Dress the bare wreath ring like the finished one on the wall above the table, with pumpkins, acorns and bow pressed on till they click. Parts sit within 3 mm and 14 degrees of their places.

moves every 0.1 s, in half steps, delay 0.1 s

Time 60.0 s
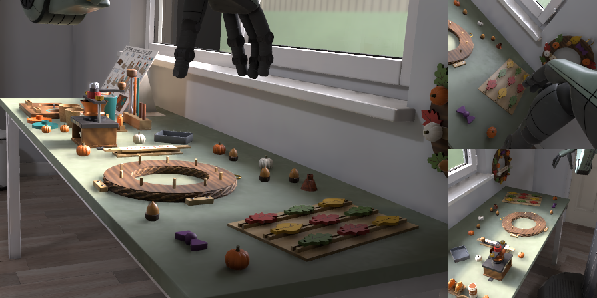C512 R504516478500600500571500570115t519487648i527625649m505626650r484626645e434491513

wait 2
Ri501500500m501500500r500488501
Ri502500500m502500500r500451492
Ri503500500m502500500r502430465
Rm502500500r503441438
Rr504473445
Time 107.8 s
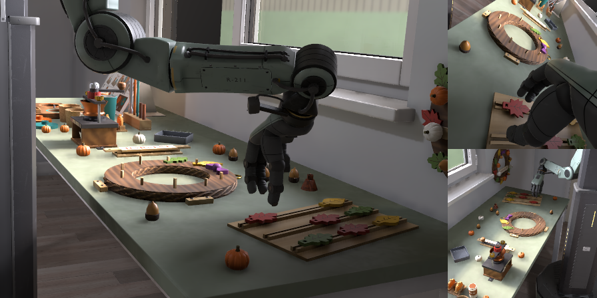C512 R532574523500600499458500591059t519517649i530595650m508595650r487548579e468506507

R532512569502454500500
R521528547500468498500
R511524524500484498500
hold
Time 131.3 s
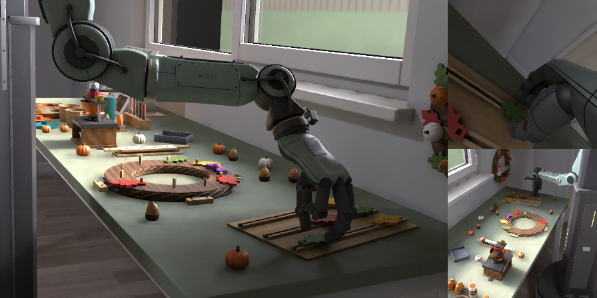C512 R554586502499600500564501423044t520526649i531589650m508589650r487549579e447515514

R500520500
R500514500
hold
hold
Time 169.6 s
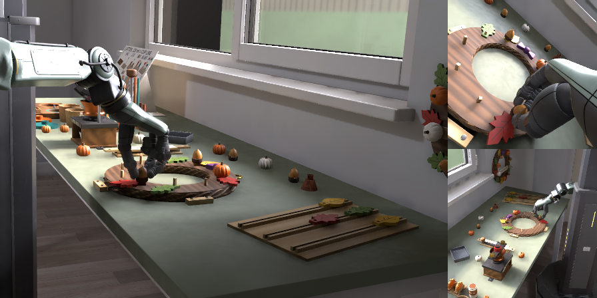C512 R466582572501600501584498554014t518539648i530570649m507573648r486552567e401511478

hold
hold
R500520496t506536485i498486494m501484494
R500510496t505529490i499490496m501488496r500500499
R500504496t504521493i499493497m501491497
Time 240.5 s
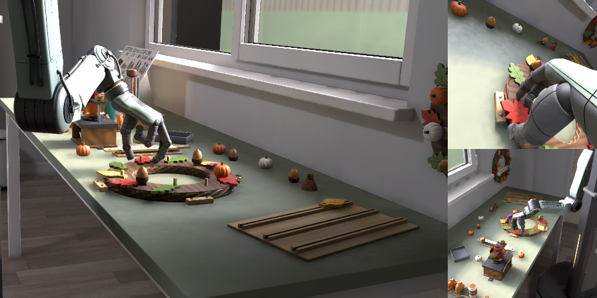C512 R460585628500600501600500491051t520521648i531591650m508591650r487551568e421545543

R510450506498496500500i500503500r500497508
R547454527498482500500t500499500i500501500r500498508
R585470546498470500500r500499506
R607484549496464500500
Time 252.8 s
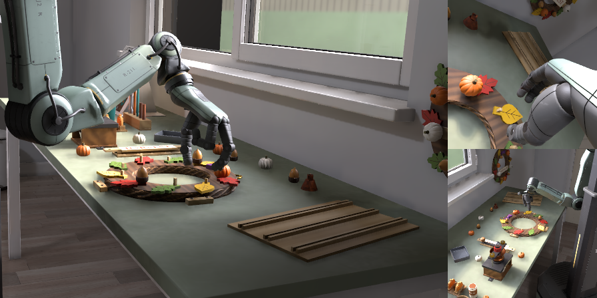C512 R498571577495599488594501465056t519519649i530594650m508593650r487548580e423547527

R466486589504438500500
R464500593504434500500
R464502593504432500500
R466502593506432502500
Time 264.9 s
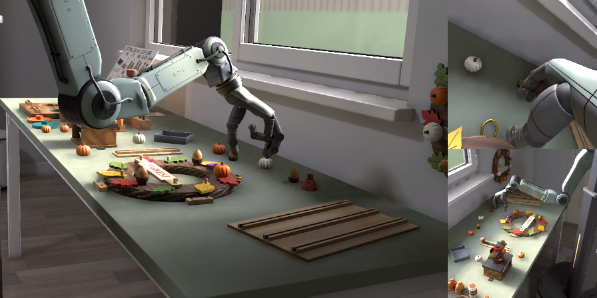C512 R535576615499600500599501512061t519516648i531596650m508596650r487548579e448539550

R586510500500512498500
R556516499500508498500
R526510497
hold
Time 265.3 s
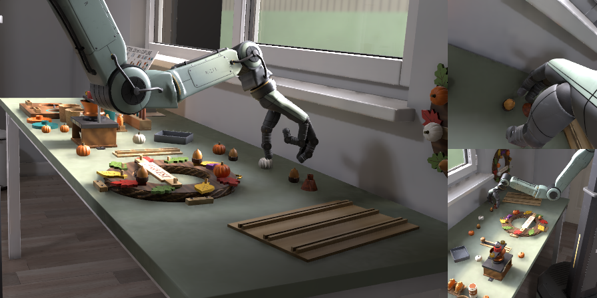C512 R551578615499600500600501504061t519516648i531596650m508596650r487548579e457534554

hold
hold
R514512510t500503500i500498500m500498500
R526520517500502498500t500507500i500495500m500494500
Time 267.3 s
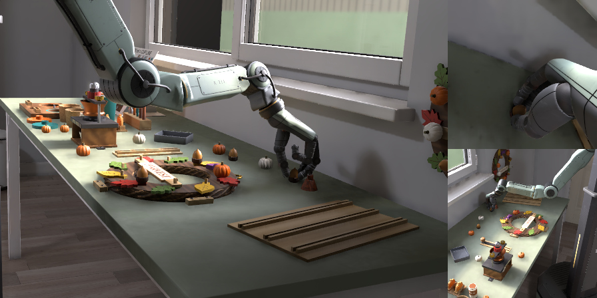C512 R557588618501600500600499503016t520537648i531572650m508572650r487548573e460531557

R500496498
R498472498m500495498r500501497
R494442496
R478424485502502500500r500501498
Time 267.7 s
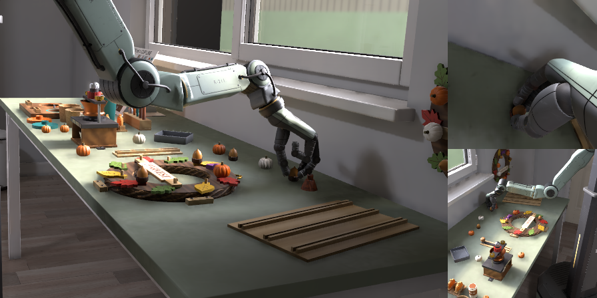C512 R556584618501600500600499503016t520537649i530572650m508572650r487550570e460532556

R457418469500506500500
R437434454500510500500r500502499
R420458440500512502500
R408480430498512502500
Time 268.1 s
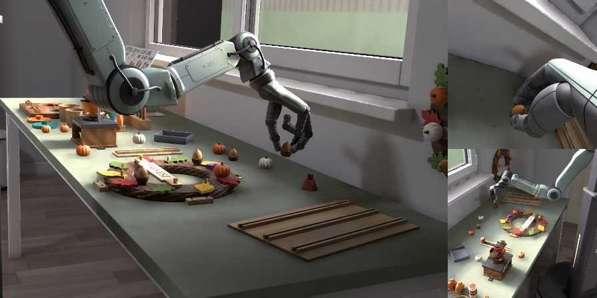C512 R545569609501600501600499498016t520537649i530572650m508572650r487551568e450538549

R402492426498514502500
R398500425498514502500
R398502423498514502500
R398504425498514502500
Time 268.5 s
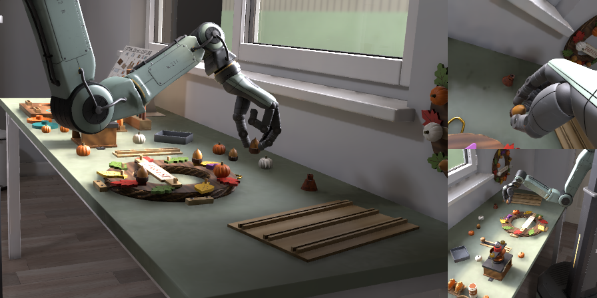C512 R523567593502600501599499488016t520537649i530572650m508572650r487552568e433545535

R402508424500514502500
R420524440500512502500
R451544463498508502500
R478540483t500509497r500500499
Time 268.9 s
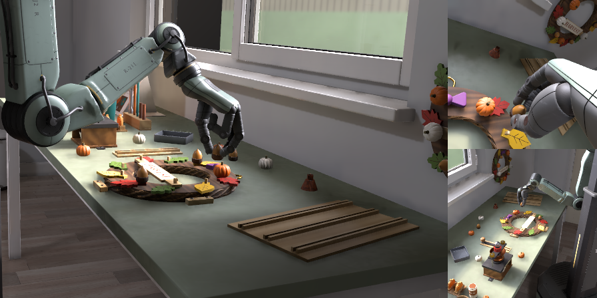C512 R504571578502600501598499478016t520537649i530572650m508572650r487552568e418547521

R492518494
hold
hold
R502500498500500502500
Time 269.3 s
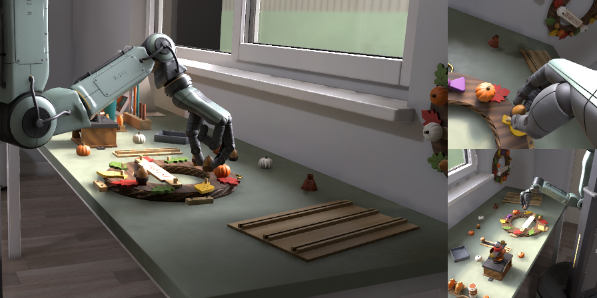C512 R502574577501600500597499478016t520537648i530572650m508572650r487552567e417547520

R502498498
R502498498500500502500
hold
hold
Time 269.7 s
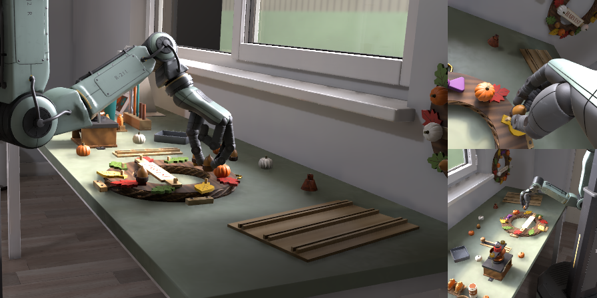C512 R503574577500600500597501478016t520537648i530572650m508572650r487552567e417547520

hold
R496508502
R494514504
R494514504
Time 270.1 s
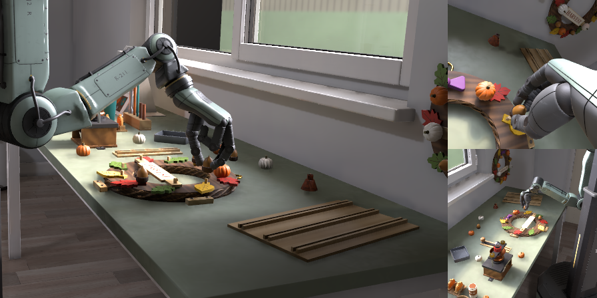C512 R502576577499600500598501478016t520537648i530572650m508572650r487552567e417547520

R496512502500500498500
R500512500
R500510498
R500510498
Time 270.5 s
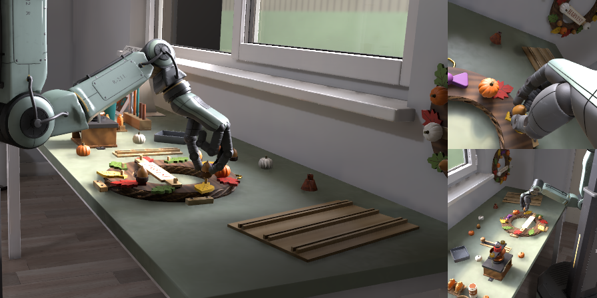C512 R502578577500600500598500478016t520537648i530572650m508572650r487552567e416547519

R500510500
hold
Rt499509498
hold
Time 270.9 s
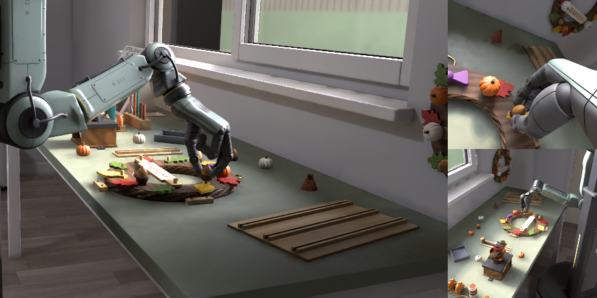C512 R502580577500600500598500478016t519537648i530572650m508572650r487552567e416547518

hold
R500506500t501519494i499491496m500491496r500499502
R500512500t503531489i498484494m499485493
R500514500t504537484i497482492m499481491r500500501
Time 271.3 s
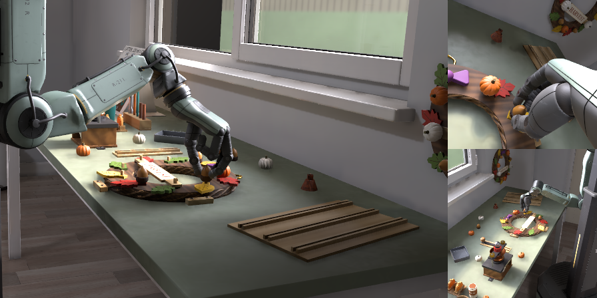C512 R502581577500600500597500478014t519538648i531570649m508572650r487551568e416547518

R500514500t504537484i496482492m499480490
R500516500t505537484r500501499
R500522500
R500528500i497482493
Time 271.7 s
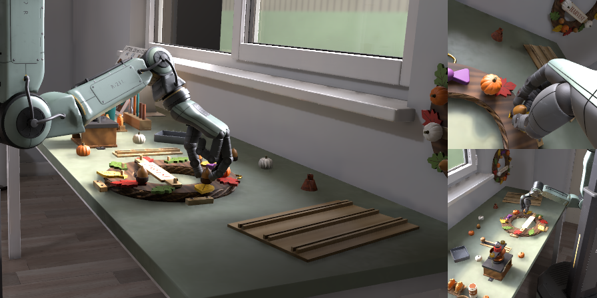C512 R502582577501600500597499478014t518539648i530570649m508572650r487552568e415547518

R500532500
hold
R500532498
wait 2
R500520500t505531488i497486495m499483492r500500499
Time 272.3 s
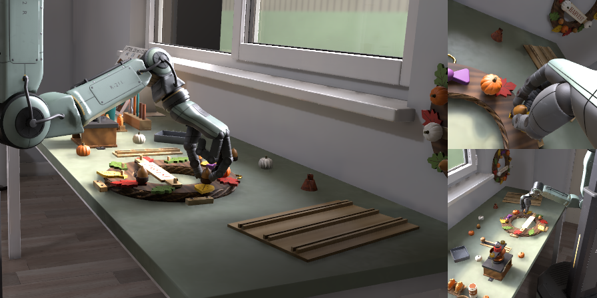C512 R502582577502600501597498478013t518538648i531569649m508572650r487552568e415547518

R498510500t504524492i498489496m499486494
R500502500t503517495i499493498m500490496r500501498
R500496498t503511498i499495499m501493498r500500499
R500492498t502508498i499497499m501494498
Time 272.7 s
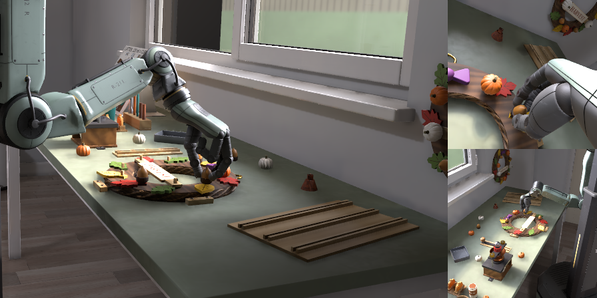C512 R502581577501600500598500478015t518537648i531570650m508572650r487552566e415547518

R500490500t501506499i499497499m500495498r500500501
R500490500t501505499i499498499m500496498r500499502
Rt501504499r500499503
Ri500499500m500497499r500498504
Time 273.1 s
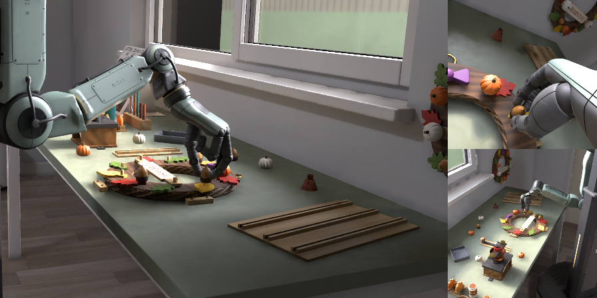C512 R502580577500600500598500478017t519536649i531571650m508572650r487551568e416547518

Rt501504499m500498499r500499504
Rt500503499i500499500
R500502500t500501500m500499500r500500499
Rt500499500i500501499m500501500r500501497
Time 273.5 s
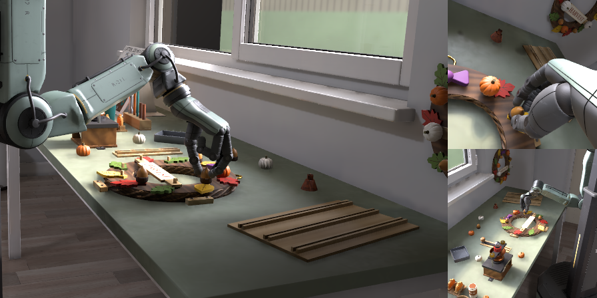C512 R502580577500600500598500478016t519537648i531570650m508572650r487550571e416547518

R500504500t500498500i500501499
Rt500498500i500502500m500502500
Rt500498500i500502500m500502500
Rt500496500i500504500m500504500
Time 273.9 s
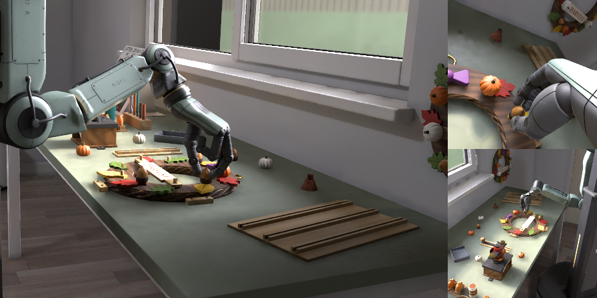C512 R502580577500600500598500478020t519534649i531572649m508574650r487551569e416547518

Rt500497500i500503500
Rt501500500i500504501m500504500r500498504
R500498500t501501500i500504501m500503500r500498507
R502480504t501497500i500507500m500506499r500498508
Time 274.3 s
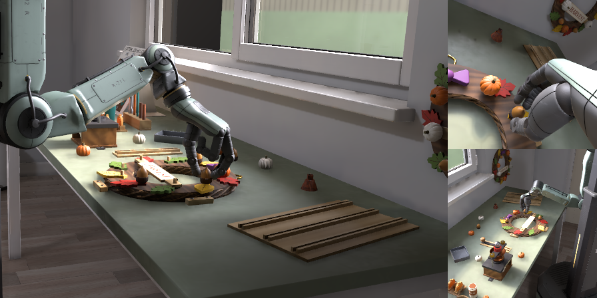C512 R502580577500600500598500478026t519532649i531577650m509578650r487549573e416547518

R506466516500498500500t500493500i500509500m500508500r500499506
R523476545500494500500t500490500i500511500m500510500r500500504
R540492577500490500500t500490500i500511500m500510500r500500502
R544500597498486502500t500490500i500511500m500510500
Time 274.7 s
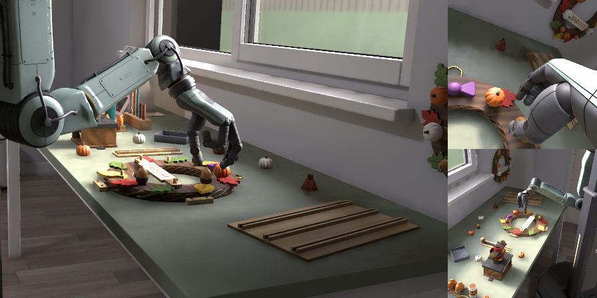C512 R507575587500600500598500482047t519523649i531589650m509589650r487549579e423547527

R545500603500486500500i500507500r500500501
R541500603502486500500
R537500605502484500500
R533498607502484498500
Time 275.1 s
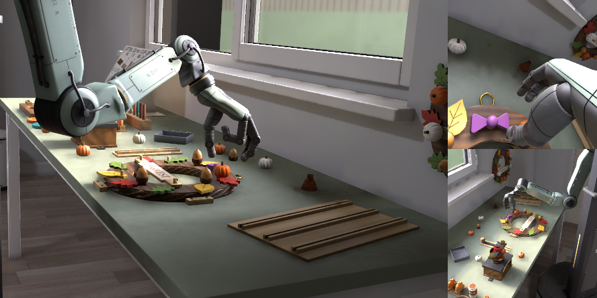C512 R516576610500600499600500493061t519516649i531596650m509596650r487549580e435543543

R527500609502484498500
R521500610502482500500
R513500612502482500500
R503500612502480500500
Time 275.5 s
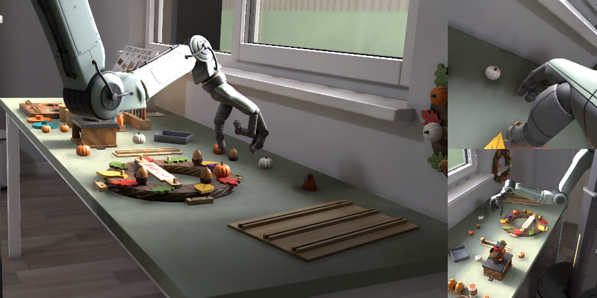C512 R521576635500600499600500506061t519516649i531596650m509596650r487549580e444536559

R493500610502478500500
R483498608502476498500
R473500603502476498500
R474510577502482500500
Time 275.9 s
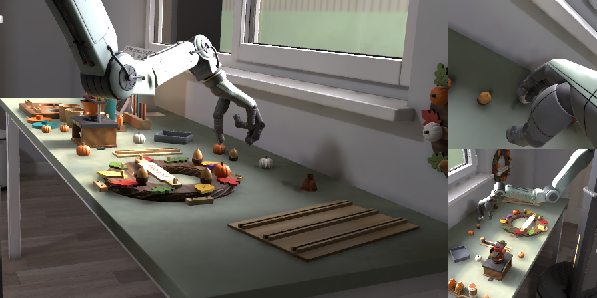C512 R517576659500600499597500524061t519516649i531596650m509596650r487549580e447528574

R479518549502488500500
R489514522
R496504504502498500500
hold
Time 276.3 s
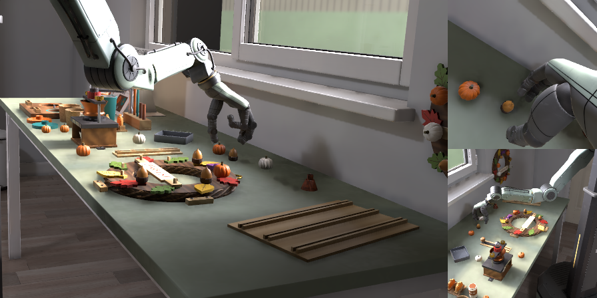C512 R515578666500600499596500529061t519516649i531596650m509596650r487549580e447526577

hold
hold
hold
R512508512t500505500i500496500m500496500
R523518523502500500500t500508500i500493500m500493500
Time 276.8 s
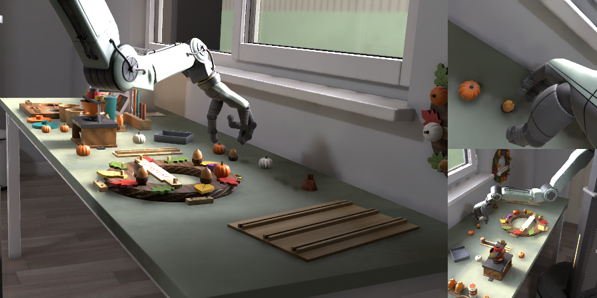C512 R515578666500600500596500529061t519516649i531596650m509596650r487549580e448525578

R521524521t500511500i500490500m500490500
R514528514t500511500i500490500m500489500
R506524506t500510500i500489500m500489500
R502522500t500509500i500489500m500489500
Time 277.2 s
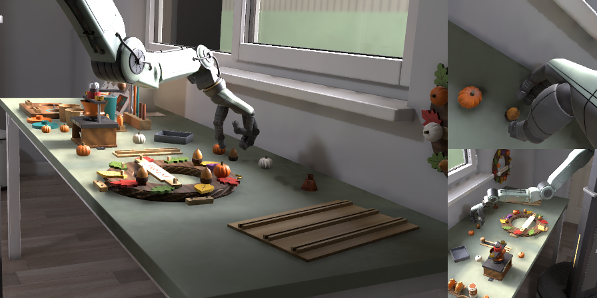C512 R519584671500600500596500529036t519529649i531584650m509583650r487549580e451521582

R500522500t500510500i500489500m500489500
R500520500t500510500i500492500m500494500
R500512500t500505500i500494500m500494500
Rt500501499i499499499m500498499
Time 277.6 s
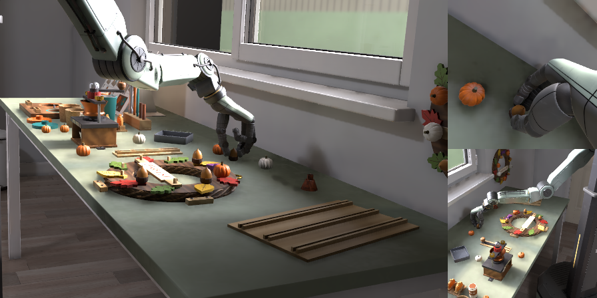C512 R519588671500600500596500529017t519537649i531573651m509573651r487549580e451521582

Rt501505498i499497499m499496498r500500498
Rt501510496i499496498m499496497r500500496
Rt501511497
Rt501511497i499494498m500494498r500500496
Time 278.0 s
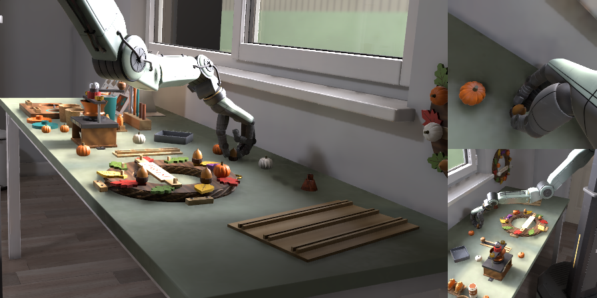C512 R519589670500600500596500529016t519537648i531573650m508572650r487549577e451521582

Rt501507499i499496499m500496499r500500497
Rr500500497
Rr500501497
Rr500501497
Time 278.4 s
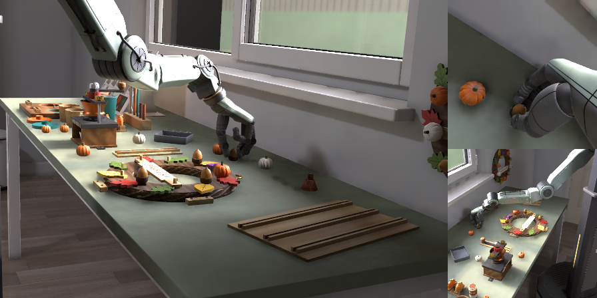C512 R519589670500600500596500529016t519537649i531573650m508572650r487549573e451521582

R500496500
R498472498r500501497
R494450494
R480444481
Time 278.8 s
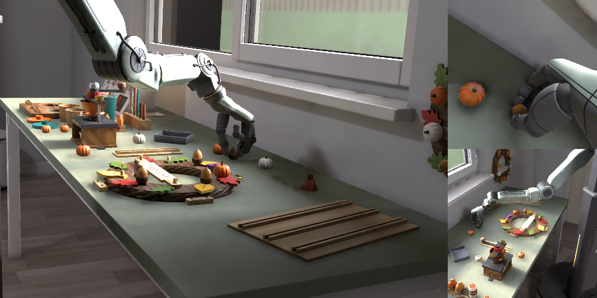C512 R519584670500600501596500529016t519537649i531573650m508572650r487550569e450522580

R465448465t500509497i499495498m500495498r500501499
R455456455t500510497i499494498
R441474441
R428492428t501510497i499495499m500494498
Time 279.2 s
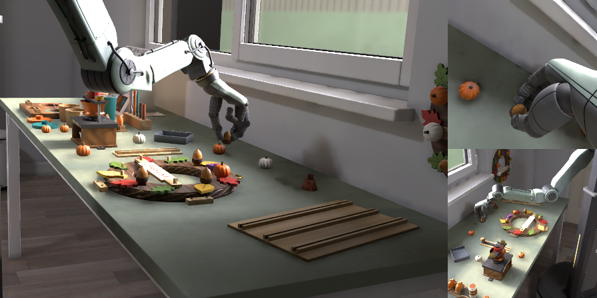C512 R510574662500600501596499529016t519538648i531572650m508572650r487551568e443531570

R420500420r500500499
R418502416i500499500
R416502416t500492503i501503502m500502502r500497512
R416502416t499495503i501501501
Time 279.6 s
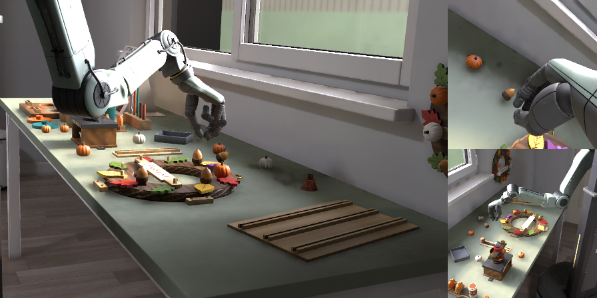C512 R493573644501600501596499529001t520547646i530567649m508566648r487551568e431542552

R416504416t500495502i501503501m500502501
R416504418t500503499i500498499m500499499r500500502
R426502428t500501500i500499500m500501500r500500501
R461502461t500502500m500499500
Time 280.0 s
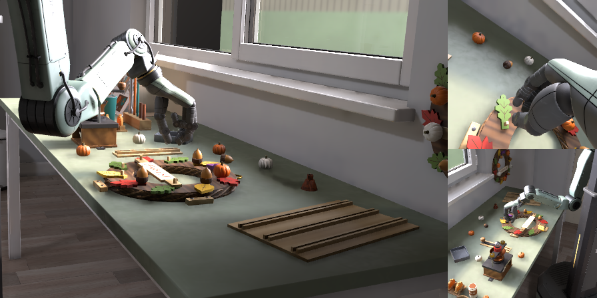C512 R474573626501600501596499529007t520543648i531569650m508568649r487548579e422547533

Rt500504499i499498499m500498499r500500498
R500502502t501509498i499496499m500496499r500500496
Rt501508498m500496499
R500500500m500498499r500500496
